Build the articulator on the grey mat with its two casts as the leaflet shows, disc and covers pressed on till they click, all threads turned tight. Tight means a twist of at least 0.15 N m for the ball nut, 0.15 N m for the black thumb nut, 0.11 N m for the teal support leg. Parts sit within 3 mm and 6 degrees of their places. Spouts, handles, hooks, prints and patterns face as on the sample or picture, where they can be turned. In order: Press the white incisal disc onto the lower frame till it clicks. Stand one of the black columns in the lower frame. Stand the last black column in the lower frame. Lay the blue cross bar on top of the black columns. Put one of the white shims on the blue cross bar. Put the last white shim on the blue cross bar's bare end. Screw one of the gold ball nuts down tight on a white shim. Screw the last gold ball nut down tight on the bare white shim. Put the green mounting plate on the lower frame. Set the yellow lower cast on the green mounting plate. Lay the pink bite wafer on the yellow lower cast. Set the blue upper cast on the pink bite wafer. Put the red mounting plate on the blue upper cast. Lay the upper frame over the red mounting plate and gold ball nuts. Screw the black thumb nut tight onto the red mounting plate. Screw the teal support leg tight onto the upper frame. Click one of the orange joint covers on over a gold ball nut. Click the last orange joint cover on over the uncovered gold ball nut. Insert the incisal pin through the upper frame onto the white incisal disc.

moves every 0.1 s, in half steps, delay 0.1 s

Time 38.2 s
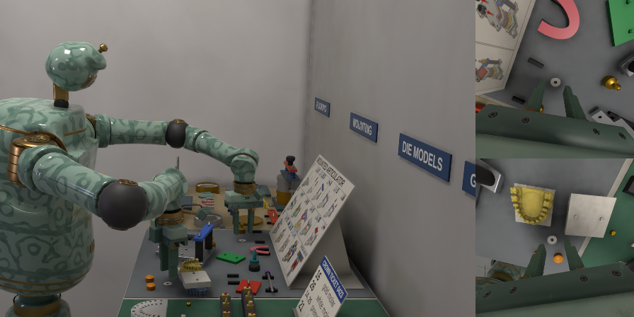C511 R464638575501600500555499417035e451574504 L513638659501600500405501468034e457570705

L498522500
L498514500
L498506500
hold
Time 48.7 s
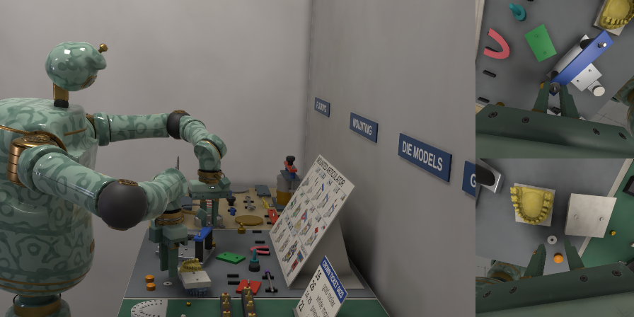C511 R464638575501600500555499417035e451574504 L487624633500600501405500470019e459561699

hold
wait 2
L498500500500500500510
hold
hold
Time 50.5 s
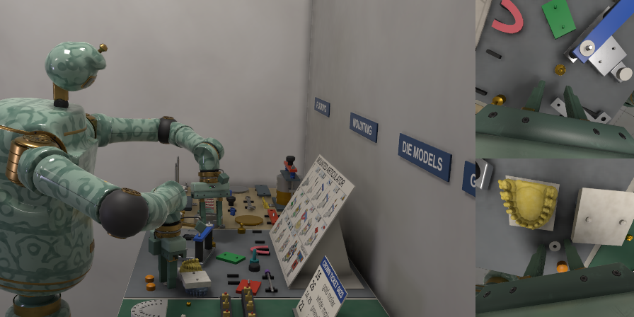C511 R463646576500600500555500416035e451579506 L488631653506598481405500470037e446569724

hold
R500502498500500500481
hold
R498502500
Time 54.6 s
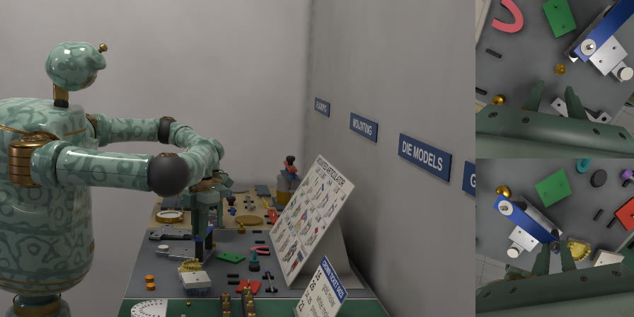C511 R481626608500600499567499426019e468567538 L488631653506598481405500470040e446569724

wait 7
R500500500500500500510
hold
hold
R498500500
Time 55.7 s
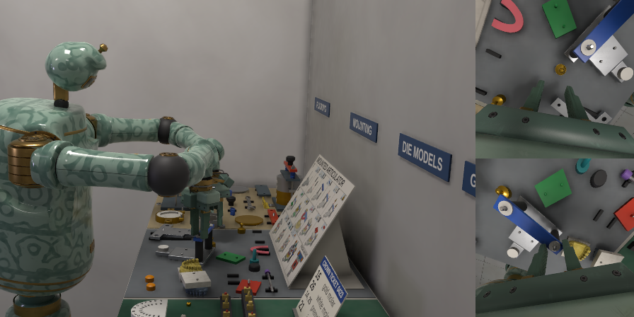C511 R482626608500600499567499426029e468566538 L488631653506598481405500470040e446569724

R498498500500500500503 L498498498
R496492488502504498500 L500496486500508500500
R495484472502510496512 L501492470500518500500
R494490442504520494500 L501492462500522500500
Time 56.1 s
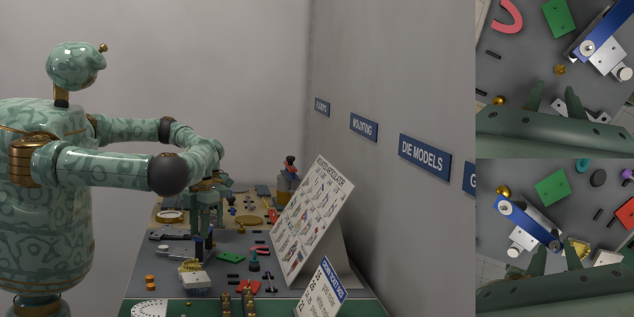C511 R481625608500600499566499425032e468566537 L488630652505598481404500472040e447569723

R491502414508530490512 L501496466498520500500
R487512396508536488500 L501498478498514500500
R486514391506536488512 L498498488
R487516396506536488500 L498498496500502498500
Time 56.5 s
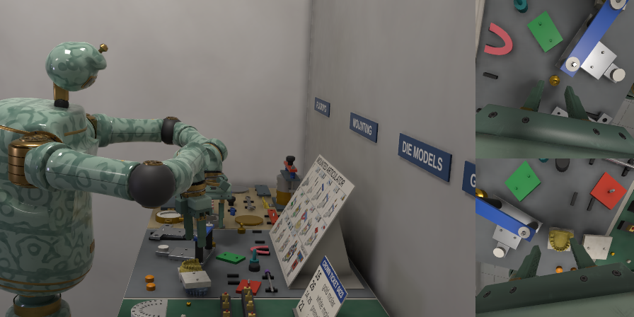C511 R480625590507600504550499413056e460568518 L489629645502598480401499486040e450569718

R489516398504536488505
R491512416502530490500
R492510440502522492500
R495506468500512496500
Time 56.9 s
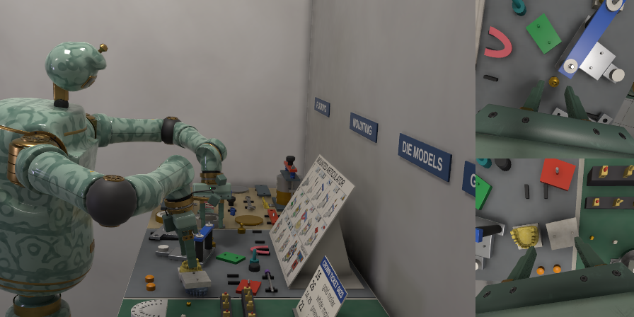C511 R477628569517598505526500403073e445571498 L489629644503598480401500487040e451569718

hold
R500498498
hold
hold
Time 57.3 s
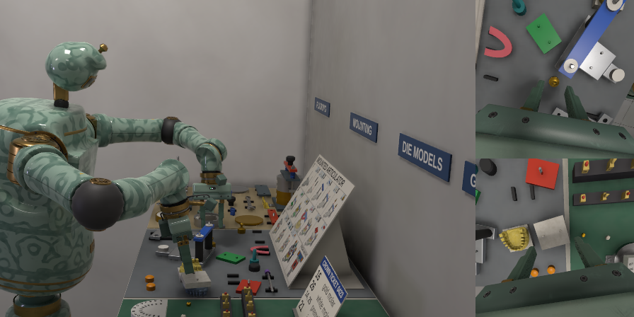C511 R477629565519598504521500402073e441571495 L489629644503598480401500487040e451569718

L500504500508506500500
R500500502 L500514500516512503500
L498522500524516503500
L498530500528520501500
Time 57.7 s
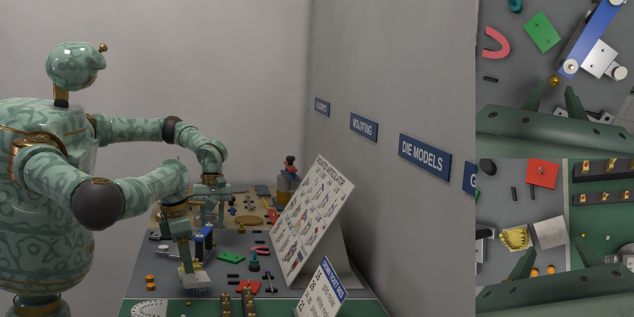C511 R477629565519598504521500402073e441571495 L489631644501599485400500491040e452568715

L498540500520516499500
L498548500
L498544502502502500500
L498530502500500500473
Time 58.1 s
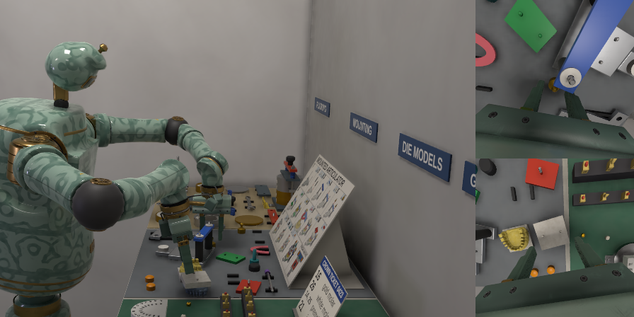C511 R477629565519598504521500402073e441571495 L489639644500600499400500502040e456568707

L498514498
hold
hold
hold
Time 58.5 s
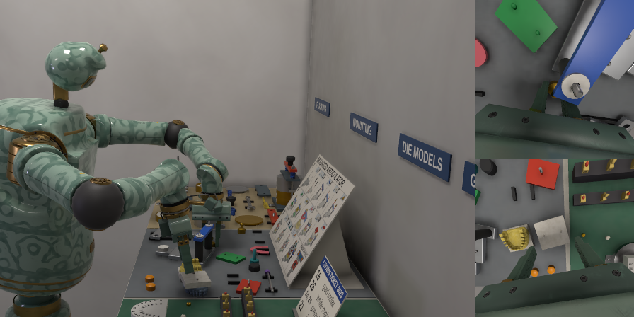C511 R477629565519598504521500402073e441571495 L489643645500600500400500502024e456570707

hold
L500488498500494500500
L500470498500484500500
L500454500500458500500
L500448502500432500500
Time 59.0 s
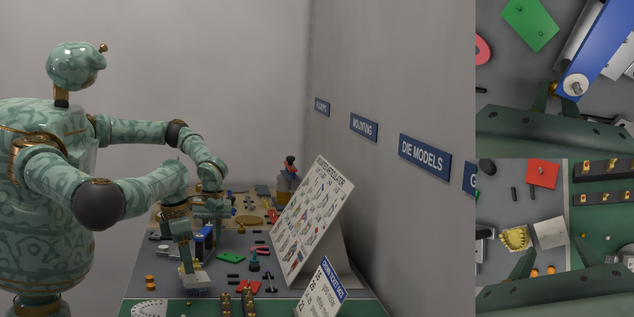C511 R477629565519598504521500402073e441571495 L489641644500600500400500496024e456569707

L498446502500418500500
L500446500500416500500
L500444500500414500500
L500444498500412500500
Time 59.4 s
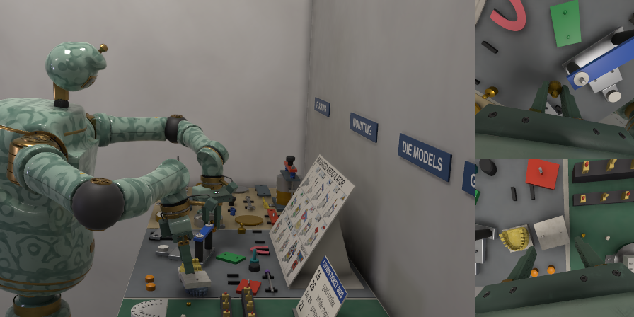C511 R477629565519598504521500402073e441571495 L489629645501600500418500443024e456565709

L498446496500412500500
L498448494500414500500
L498452488500414500500
L497452482500414500500
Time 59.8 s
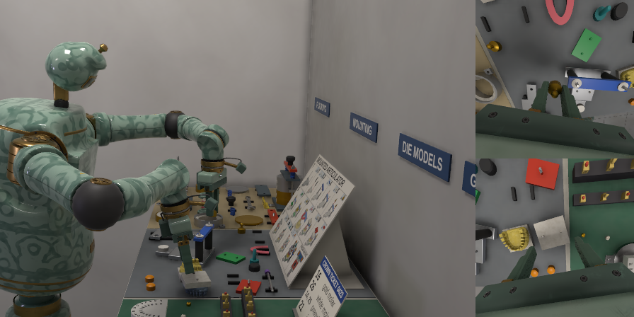C511 R477629565519598504521500402073e441571495 L489617644501600500471500404024e456562709

L495454478500414500500
L495458474500412500500
L495466472500412500500
L495476472500414500500
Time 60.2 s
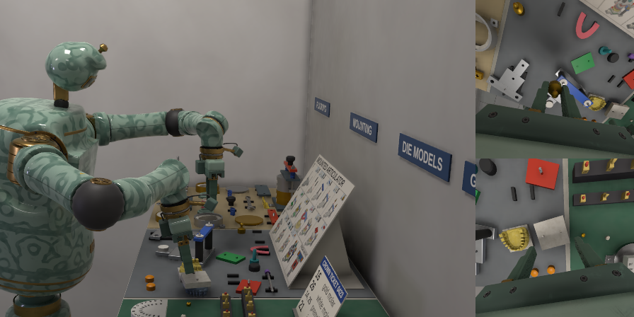C511 R477629565519598504521500402073e441571495 L488608639501600501536500407024e457560704

L495490476500414500500e509520478
L497504482498412500500
L496522490500412500500
L498536494500414500500
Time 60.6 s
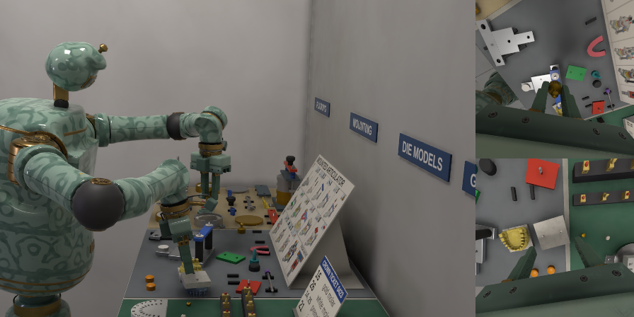C511 R477629565519598504521500402073e441571495 L487605634501600501585500448024e459563700

L498544498500414500500
L498548500500418500500
L498538500500438500500
L498524500500460500500e498514500
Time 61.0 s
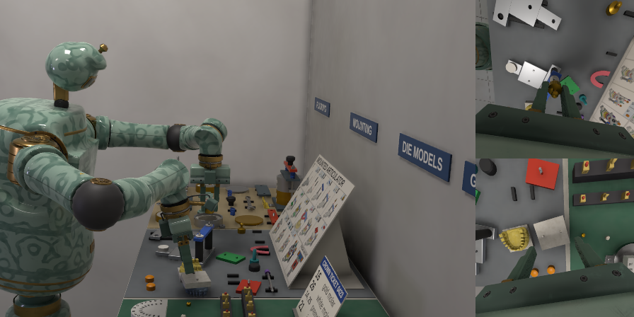C511 R477629565519598504521500402073e441571495 L487614633500600501600500510024e459573698

L498510500500480500500
L500502502500492500500
L498502502500496500500
L498500500
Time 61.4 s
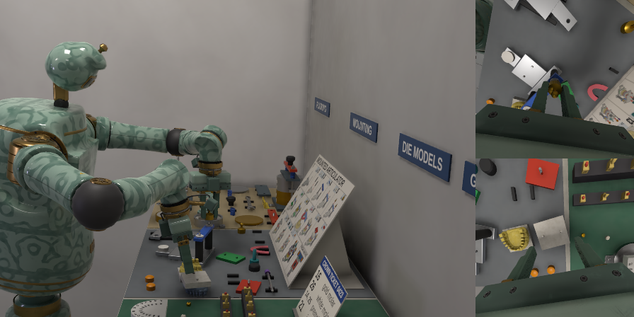C511 R477629565519598504521500402073e441571495 L487618633500600501596500529024e459576699

hold
hold
hold
L500502498
L500506496
